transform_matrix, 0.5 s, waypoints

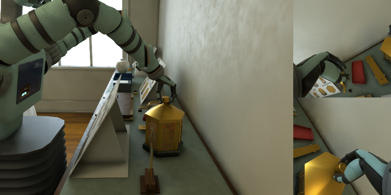R 611 38 205, 0 0 -100, 97 26 0, 23, tips 12 18 104, 18 59 106, 3 49 106. L 519 250 335, 0 0 -100, -94 -34 0, 16, tips 12 -26 105, 18 -53 105, 4 -54 105. Base. Camera 486 -775 469, 6 95 -29, 100 -5 3
right matrix: -0.256 0.967 -0.002 0.611 0.967 0.256 0.002 0.038 0.003 -0.002 -1.000 0.205; gripper: 0.023; thumb: 0.012 0.018 0.104; index: 0.018 0.059 0.106; middle: 0.003 0.049 0.106
left matrix: 0.340 -0.940 -0.002 0.519 -0.940 -0.340 0.002 0.250 -0.002 0.002 -1.000 0.335; gripper: 0.016; thumb: 0.012 -0.026 0.105; index: 0.018 -0.053 0.105; middle: 0.004 -0.054 0.105
base: 0.000 0.000 0.000

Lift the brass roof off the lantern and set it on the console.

right matrix: -0.264 0.965 -0.001 0.611 0.965 0.264 0.003 0.038 0.003 0.000 -1.000 0.205; gripper: 0.000; thumb: 0.015 0.045 0.096; index: 0.017 0.039 0.099; middle: 0.004 0.040 0.101
left matrix: 0.333 -0.943 0.002 0.519 -0.943 -0.333 -0.004 0.251 0.005 -0.001 -1.000 0.334; thumb: 0.012 -0.025 0.105; middle: 0.004 -0.054 0.104
base: 0.001 0.001 -0.001
